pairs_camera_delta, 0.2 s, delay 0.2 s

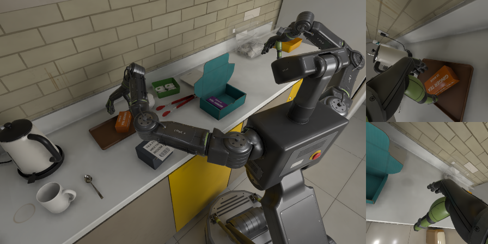R 462 -343 1053, 3 72 69, -41 -62 66, 96, tips 15 -12 123, 21 106 124, 4 106 125, -13 107 122, -28 104 102. L -306 -60 1006, 3 86 50, 100 -3 -3, 74, tips 15 -2 125, 21 -91 125, 4 -91 125, -12 -92 122, -27 -92 108. Base. Camera 747, -3 -72 -69

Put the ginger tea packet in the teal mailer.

R: position x=+0 y=+0 z=+0 | L: position x=-8 y=+0 z=+1 rotation rx=-0.3 ry=-1.5 rz=-0.9 thumb thumb_x=+0 thumb_y=+0 thumb_z=-1 index index_x=+0 index_y=+0 index_z=+0 middle middle_x=+0 middle_y=+0 middle_z=-1 ring ring_x=+0 ring_y=+0 ring_z=+0 little little_x=+0 little_y=-2 little_z=+0 | base forward=+0 left=+0 turn_left=+0.0
